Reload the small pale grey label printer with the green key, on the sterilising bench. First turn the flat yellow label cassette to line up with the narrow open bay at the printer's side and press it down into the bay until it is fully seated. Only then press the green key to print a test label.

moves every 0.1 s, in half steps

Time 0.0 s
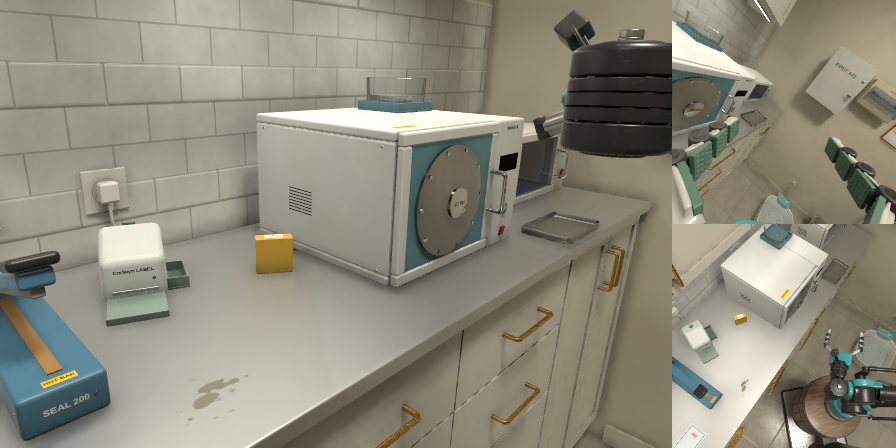C518 R584507395549507587582461457116

R499498498500500500482
R488502502500500506500
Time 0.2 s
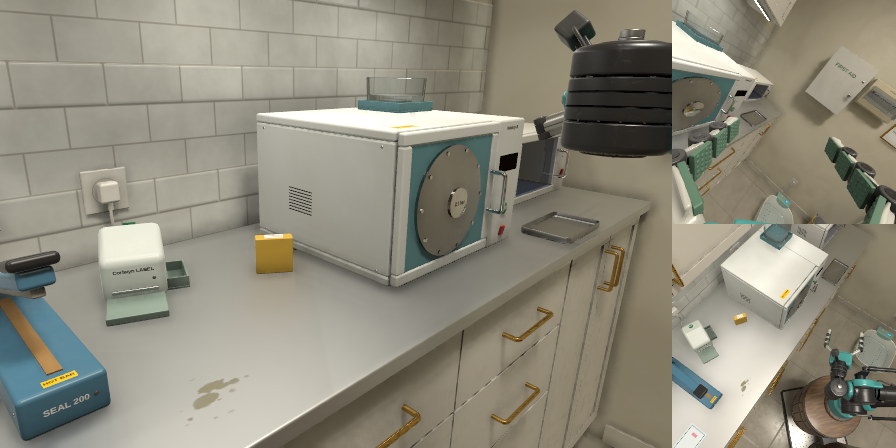C518 R584507395549507587582461457116

R473510508501502515500
R457516511502504523500
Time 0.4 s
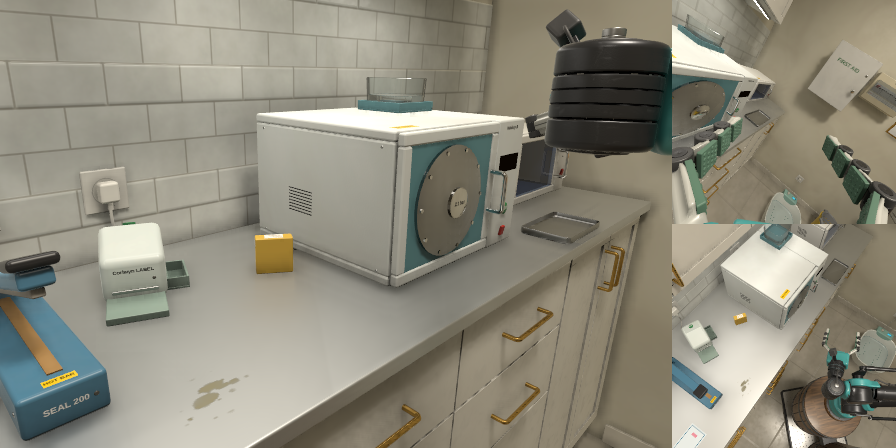C518 R582508396549509587583466456111

R446522515501504532500
R438524518500504536500
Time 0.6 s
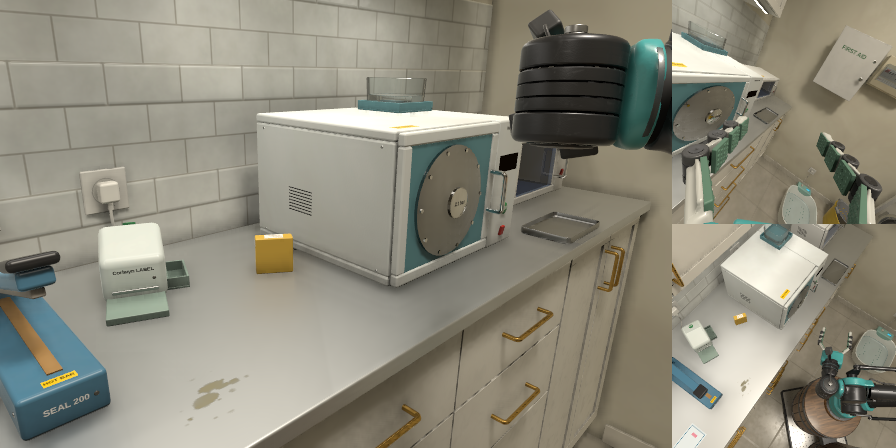C518 R575511398549516586586479454098

R437526519500504536500
R438526518503504537500
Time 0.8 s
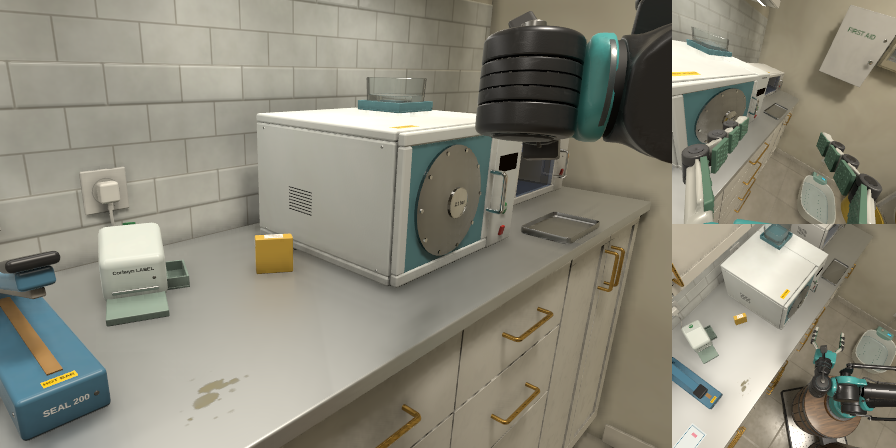C518 R568515401548522585588491453098

R438524518503506537500
R438524516500506536500
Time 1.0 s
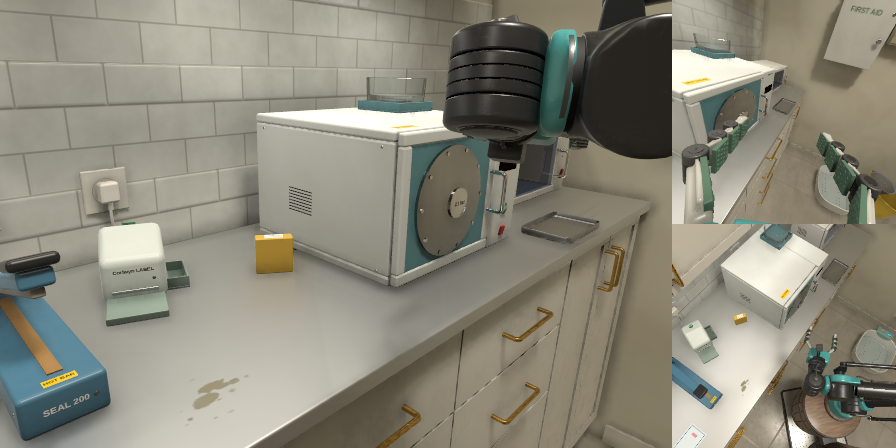C518 R561517403547527584587504450098

R440524515500508536500
R442524516500510536500
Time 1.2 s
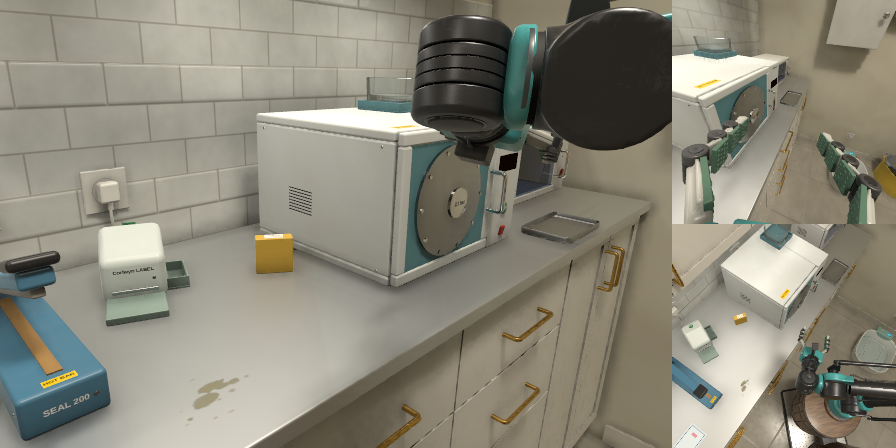C518 R556520404546532583585512448098

R440524517502510535500
R442524516502510535500
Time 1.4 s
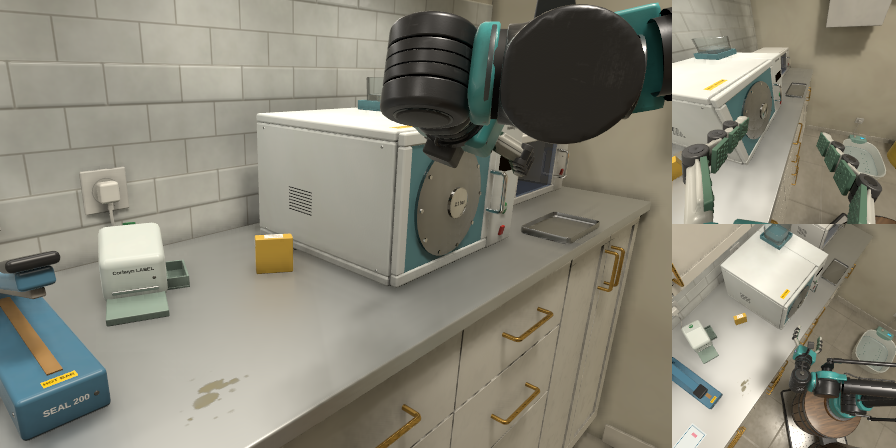C518 R548523406544539581578527444098

R444524516500510536500
R444522516500512536500
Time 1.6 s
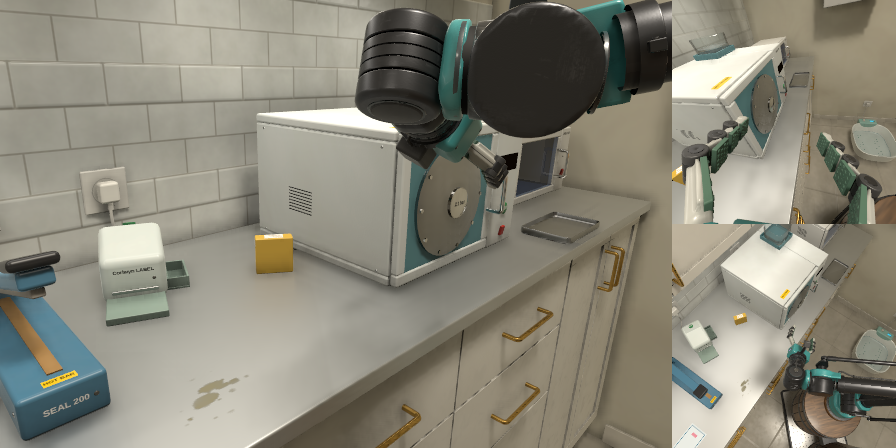C518 R542526408542544579572537441098

R444522516500512534500
R444522516501514533500
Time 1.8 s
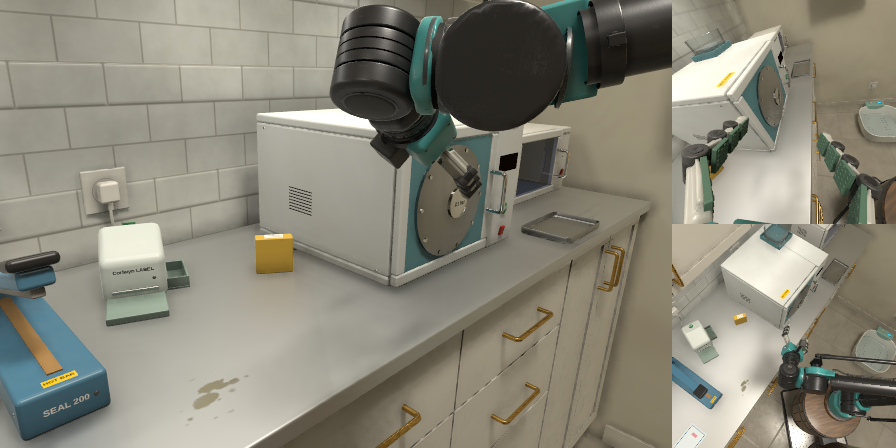C518 R536529410541549577563546437098

R444522516501514533500
R446522515500516534500
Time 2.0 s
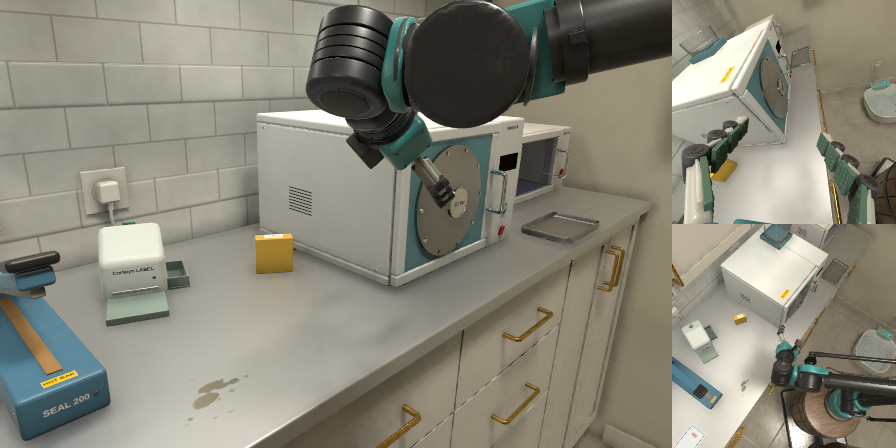C518 R529531412539554575553554434098

R448522514500516534500
R446522515501516532500
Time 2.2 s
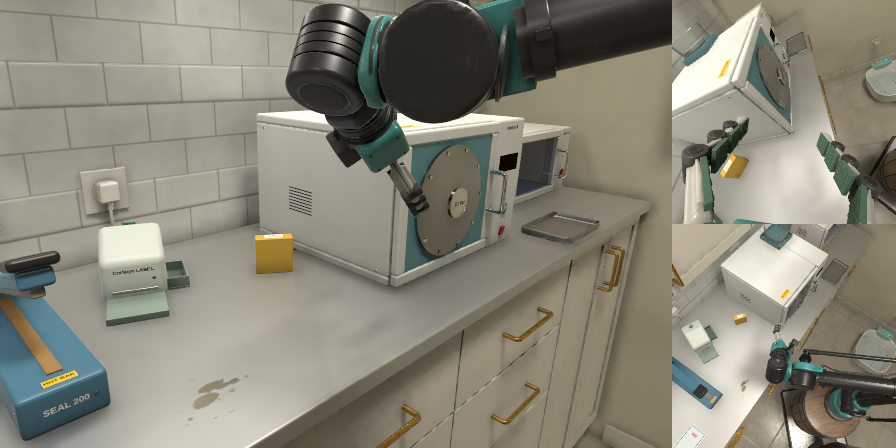C518 R524534414536559572541560431098

R446522515501516532500
R448522514499518532500
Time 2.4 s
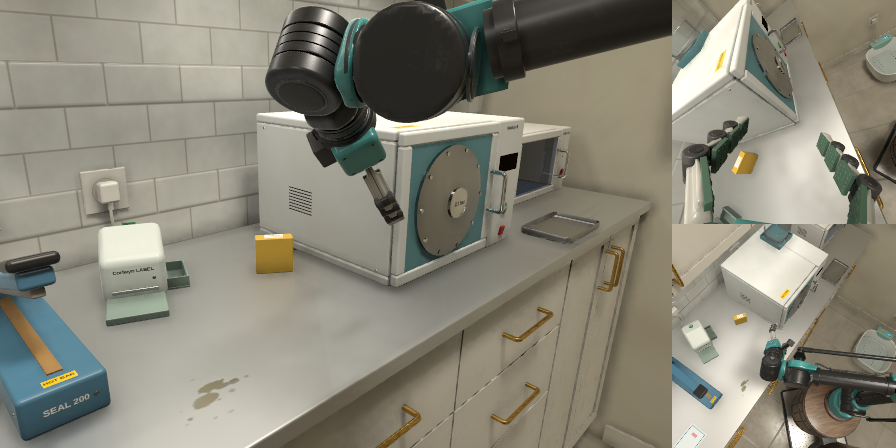C518 R519536415535561571532563429098

R450520514499518532500
R448520514501518532500
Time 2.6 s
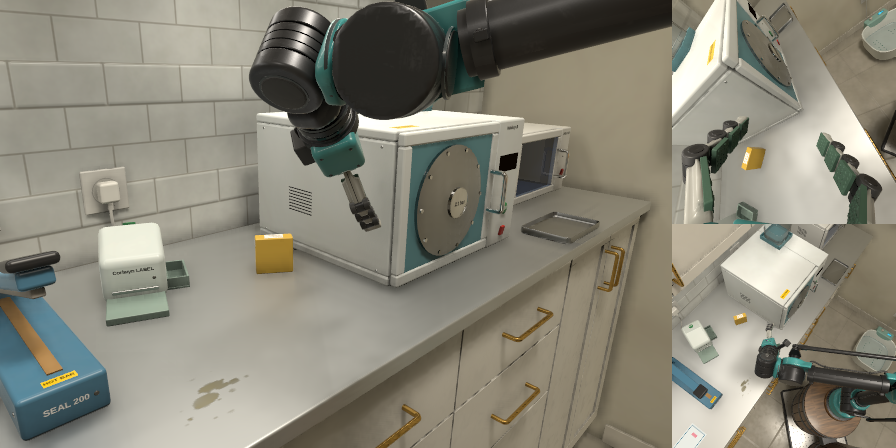C518 R512539417532567568516566427098

R448520516501520532500
R452518519499520532500
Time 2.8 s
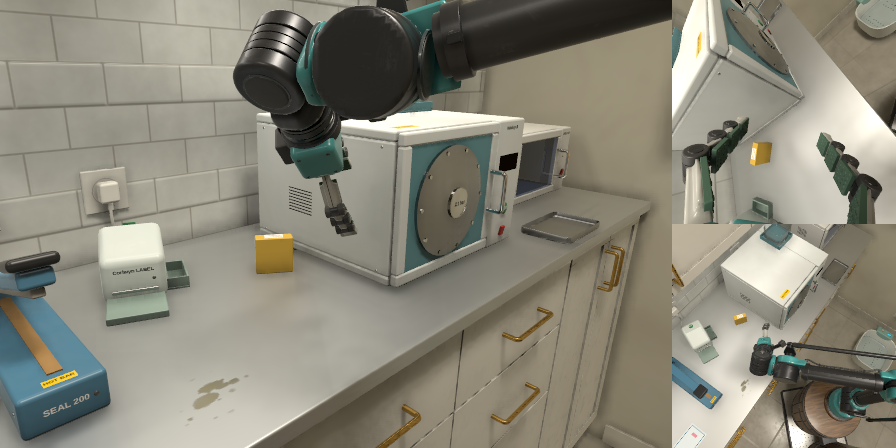C518 R507541419530569566506568427098

R458516526498520530500
R465516534498520530500
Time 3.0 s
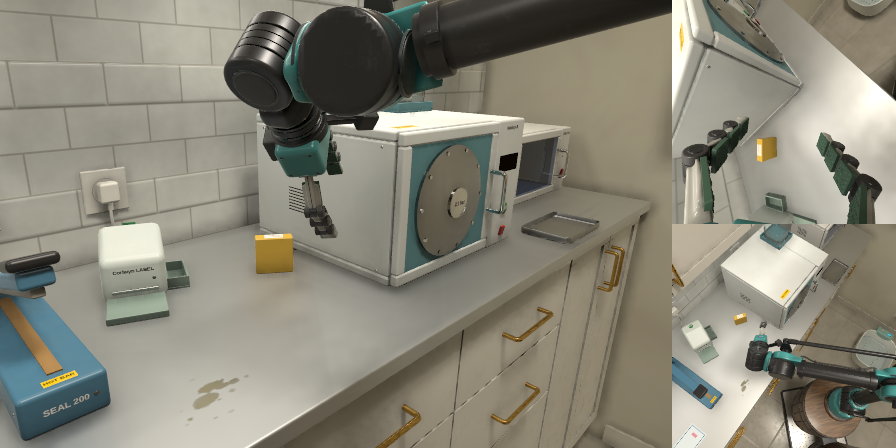C518 R501544423526574563489567426098

R467514539498522530500
R471512544498522530500
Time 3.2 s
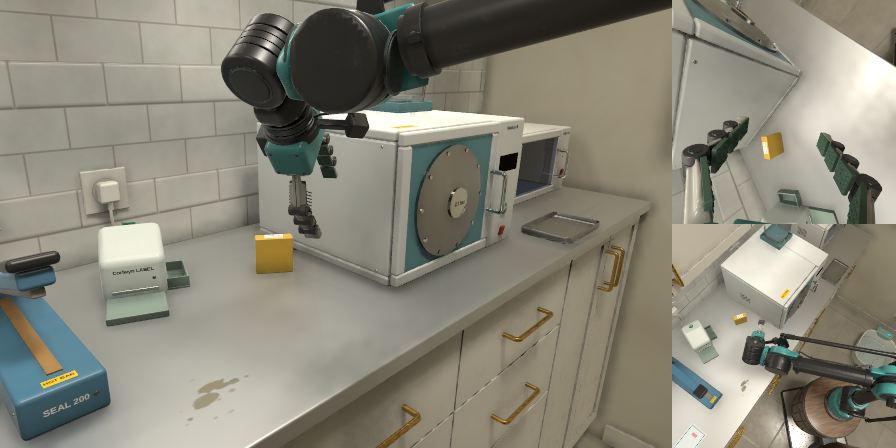C518 R498546427523577560475564427098

R474512546499522528500
R476512545499522528500
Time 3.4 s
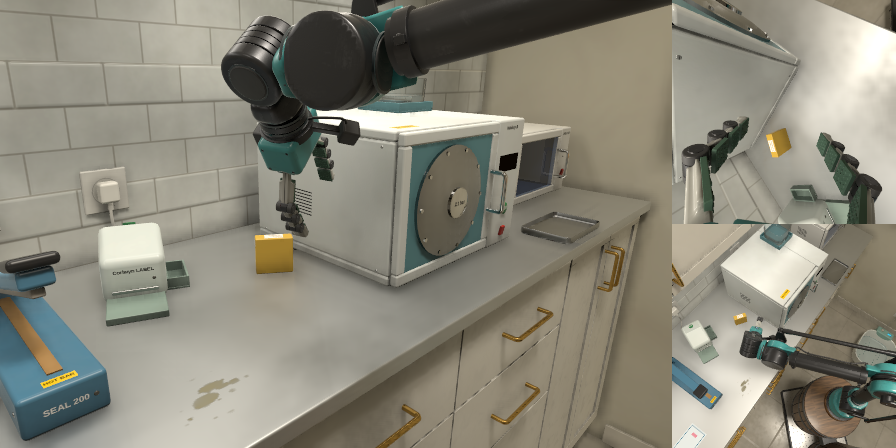C518 R495547432520579558462560430098

R473512544497522529500
R473510544497524529500
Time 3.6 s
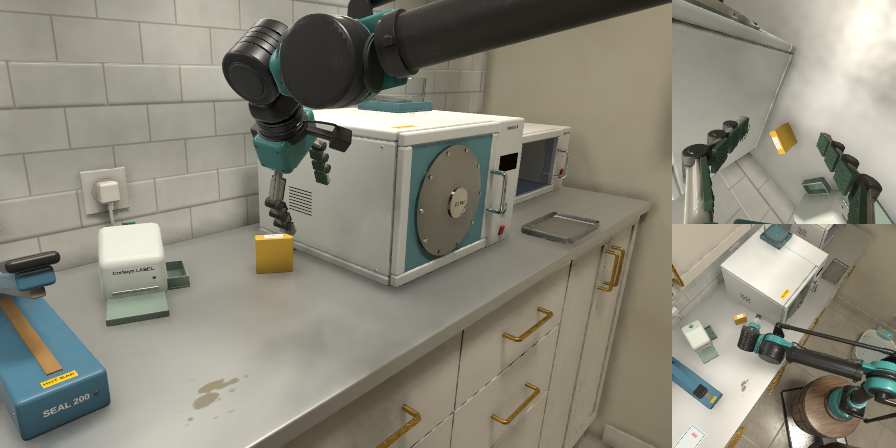C518 R492549437516582555450555433098

R474510546497524529500
R476510545497524529500
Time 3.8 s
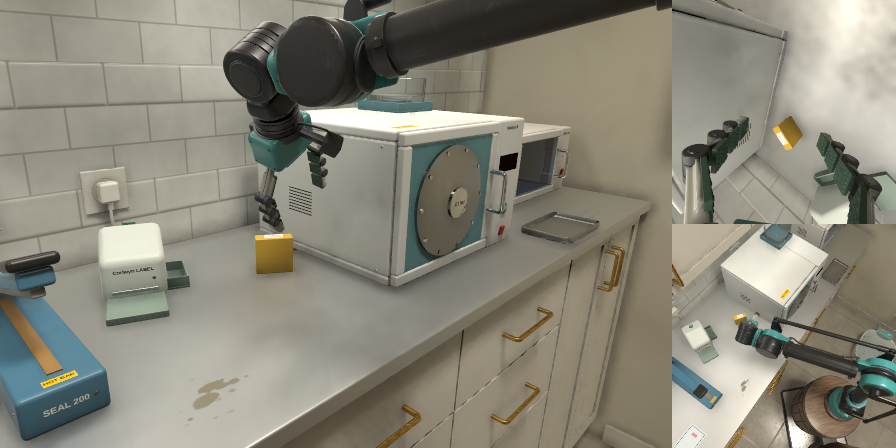C518 R489550442512584553438548438098

R476510545497524527500
R473510544497524527500
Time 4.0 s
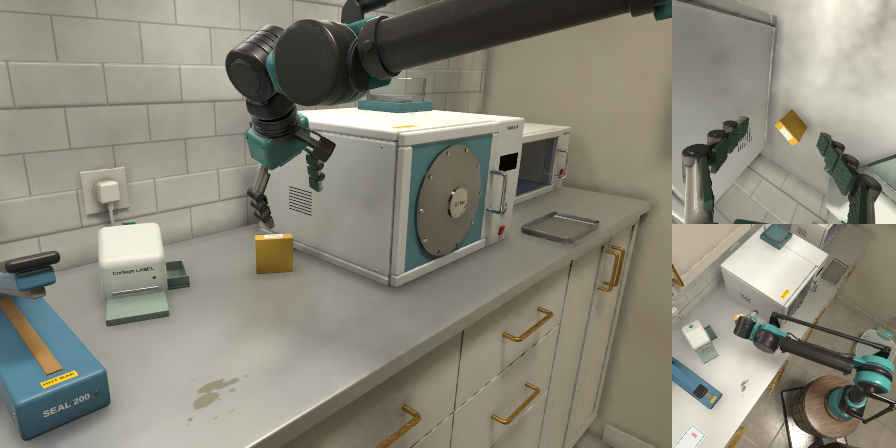C518 R486552448509586550428540444098

R475512543497526527500
R476512545497526527500
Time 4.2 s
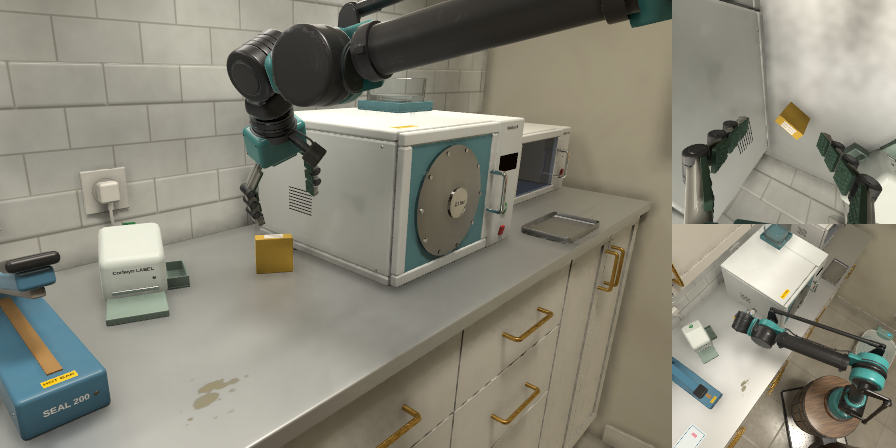C518 R483553452505587548419532451098

R476510545494526525500
R475510543494526525500
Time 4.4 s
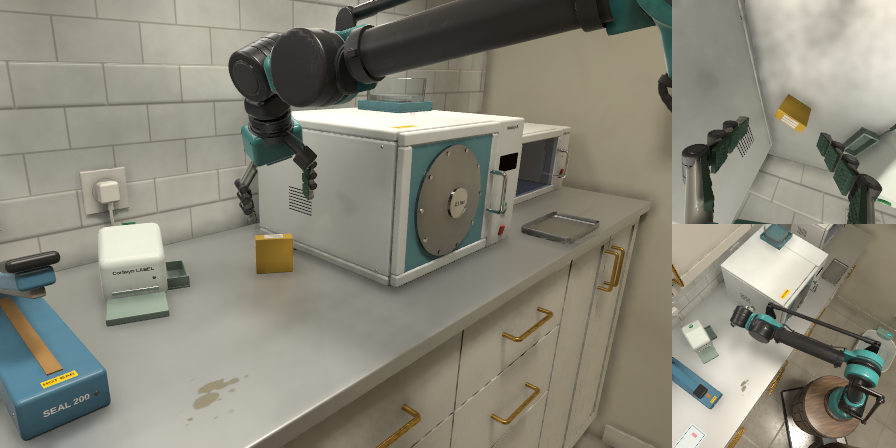C518 R480555458502589546412523459098

R476512540494526525500
R482520532496524525500
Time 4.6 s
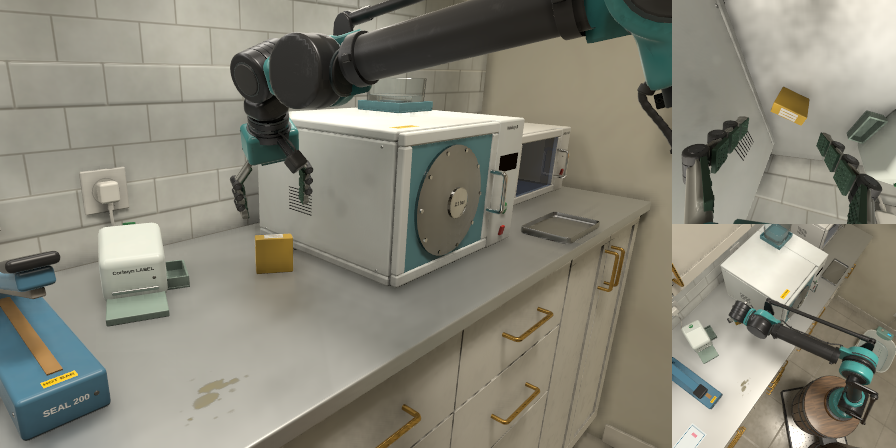C518 R477557462498590544406514468098

R492530520495524523500
R499532509496520518500
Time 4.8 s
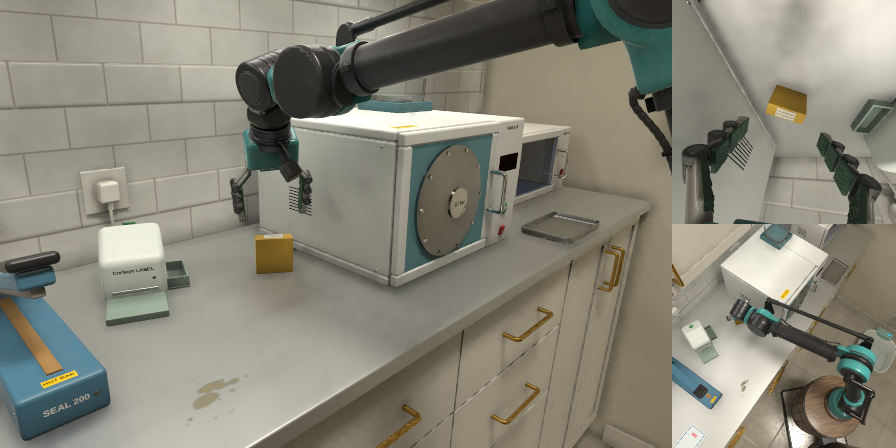C518 R476561464494590543403505476098

R501524504497514514500
R503512501499508509500
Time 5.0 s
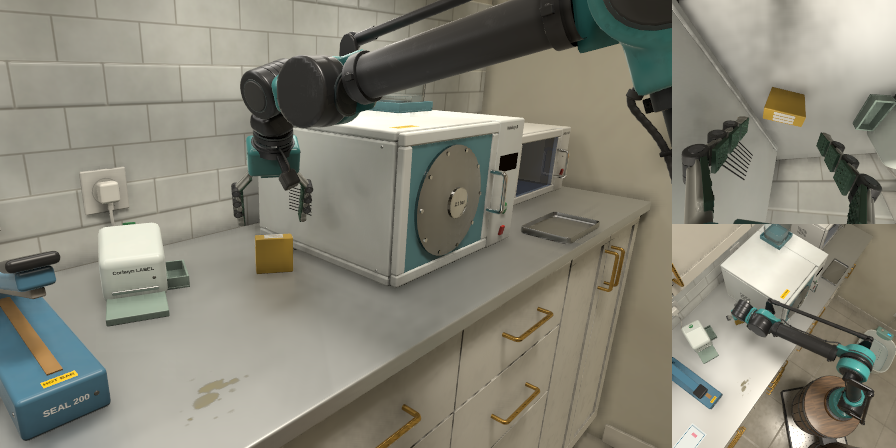C518 R476564464492590542402501480098

hold
hold
hold
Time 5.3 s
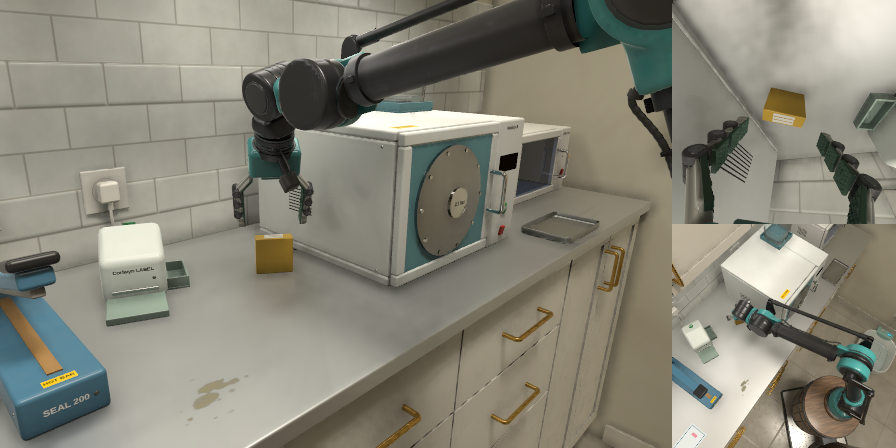C518 R476564464492590542402500481098

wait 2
R503494497
hold
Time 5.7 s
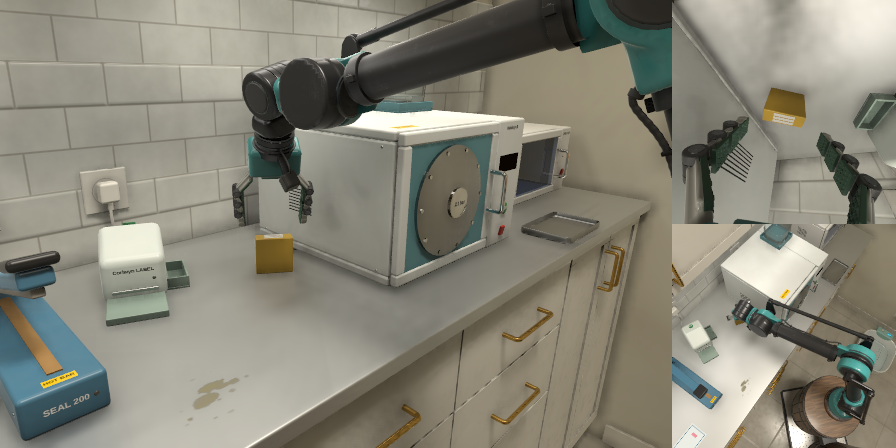C518 R476564464492590542402500481098

hold
hold
R502520506
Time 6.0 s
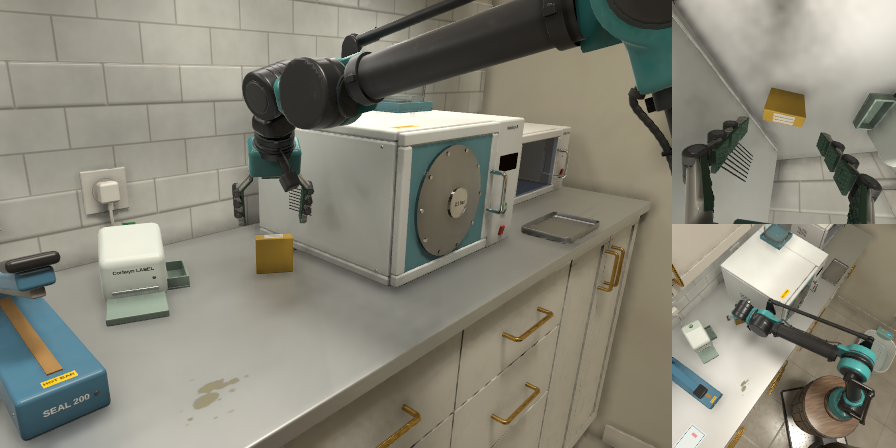C518 R476564464492590542402500481098

R501546515
R500558519
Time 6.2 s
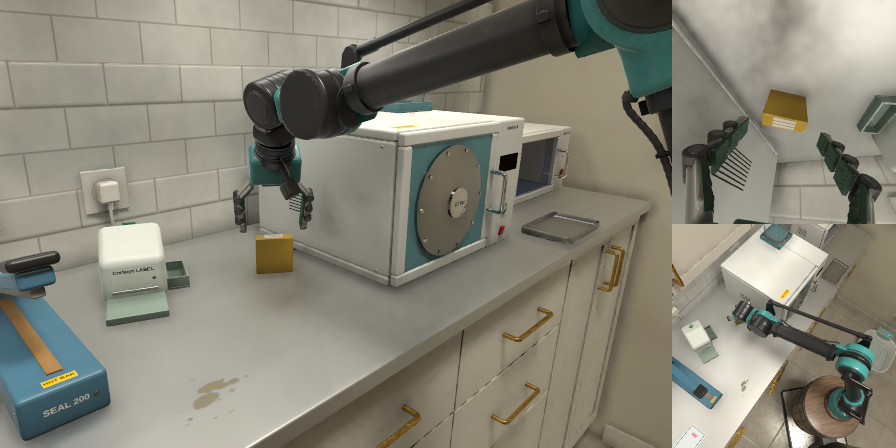C518 R476567465492590542402500481098

R499556515
R500546511
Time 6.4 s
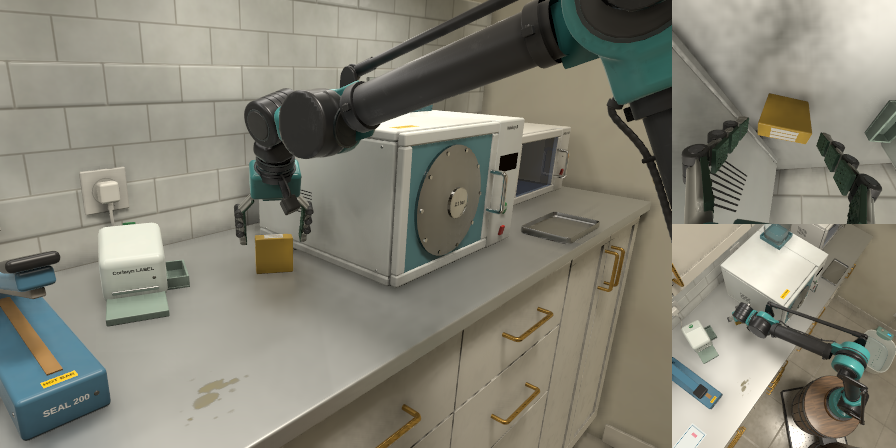C518 R476575468492590542402500481098

R501534508
R503518503
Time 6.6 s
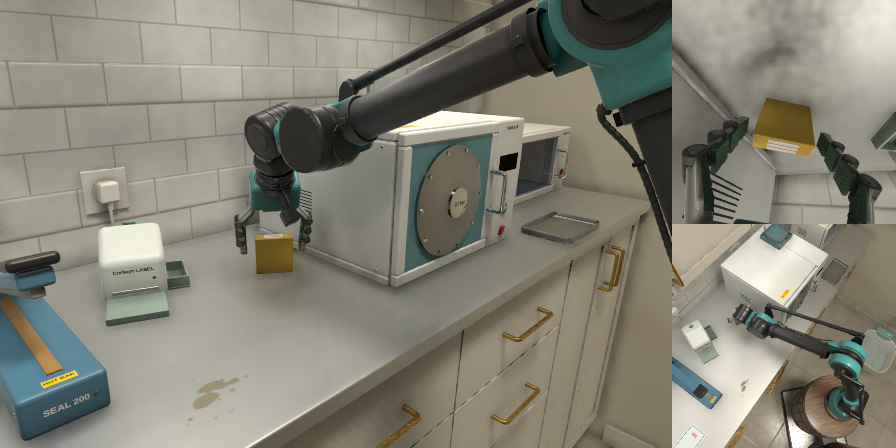C518 R476580469492590542402500481098

hold
R501496497
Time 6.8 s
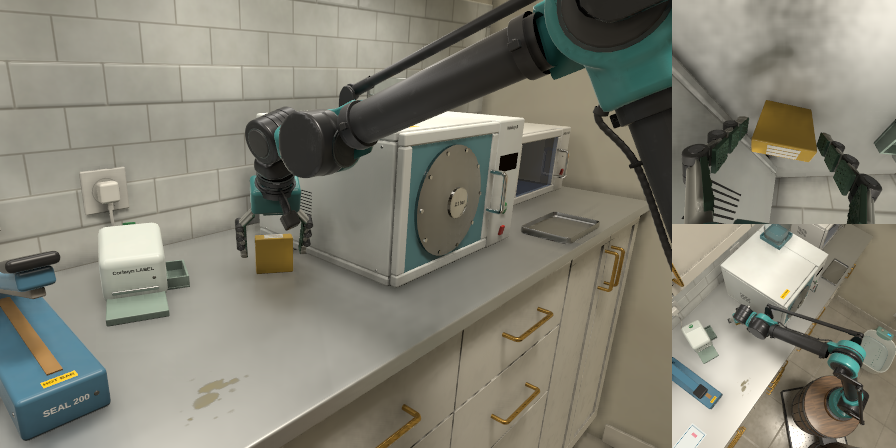C518 R476581469492590542402500481098

R501496497500500500460
R502496499500500500460
R502496499500500500460
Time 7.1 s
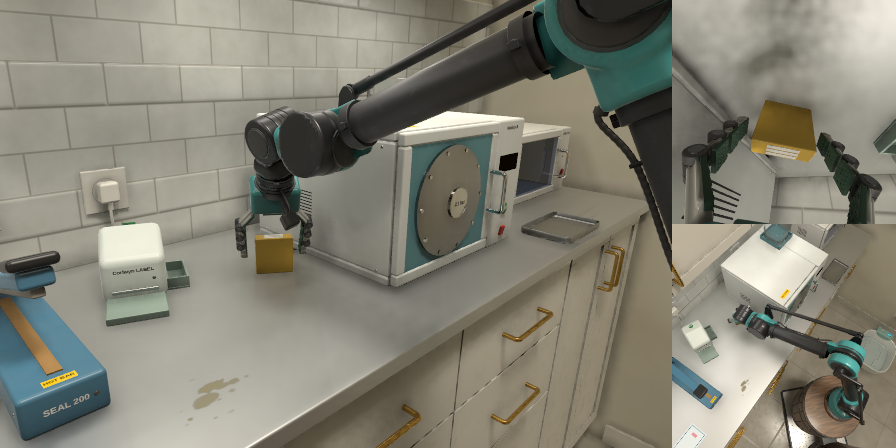C518 R476581469492590542402500481098

hold
R501496497500500500461
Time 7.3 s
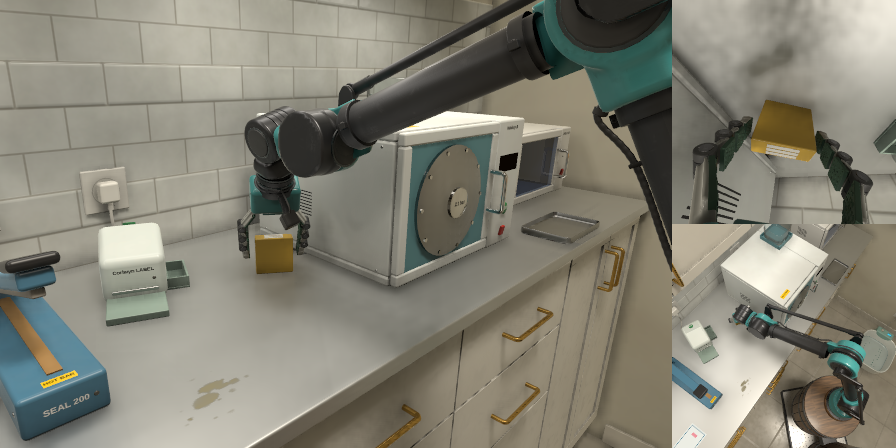C518 R476581469492590542402500481083

hold
hold
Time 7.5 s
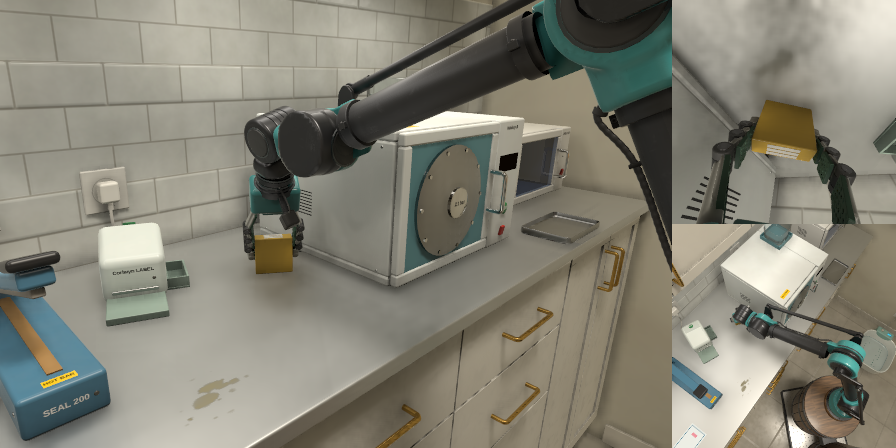C518 R476581469492590542402500481069

hold
hold
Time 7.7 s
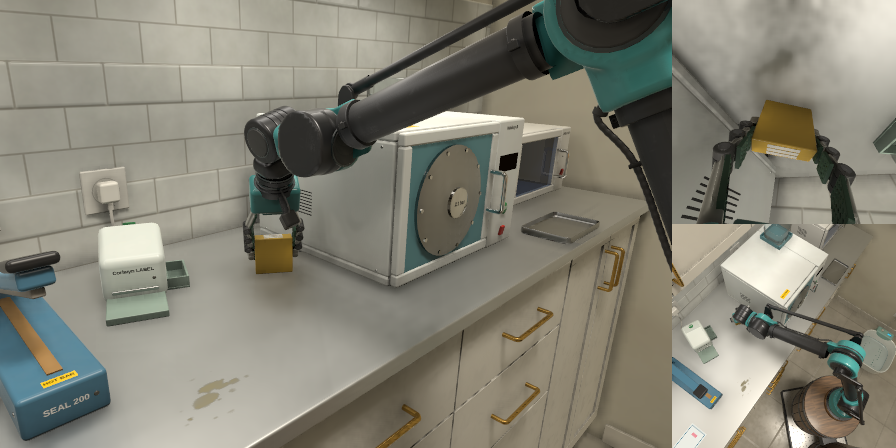C518 R476581469492590542402500481069

hold
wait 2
R497478499500492500500
